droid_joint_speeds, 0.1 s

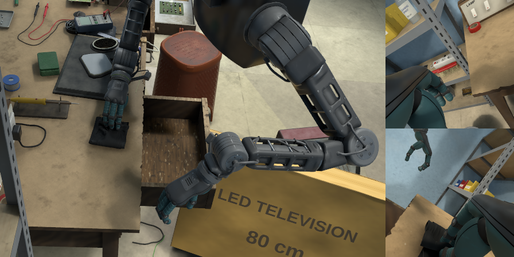R joints -3 50 -51 119 -164 4 -169, 347 -41 750, 33 47 -82, 46 68 57, 2, tips 15 31 124, 22 48 125, 4 48 126, -13 48 121. L joints -39 38 22 139 35 -64 13, 349 359 827, 0 1 -100, -100 7 0, 55, tips 15 -12 124, 21 -82 126, 4 -82 125, -13 -82 121. Torso joints 316. Base. Camera 797 975 1870, -42 -57 -70, -87 48 13

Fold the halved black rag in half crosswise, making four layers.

[0.00, 0.00, 0.00, 0.00, 0.00, 0.00, 0.00, 0.82, -0.001, -0.067, 0.009, -0.002, 0.085, 0.001, -0.001, 0.046, 0.000, 0.010, 0.038, 0.001, 0.00, 0.00, 0.00, 0.00, 0.00, 0.00, 0.00, 0.43, 0.000, 0.000, 0.000, 0.000, 0.000, 0.000, 0.000, 0.000, 0.000, 0.000, 0.000, 0.000, 0.000, 0.000, 0.000, 0.00]
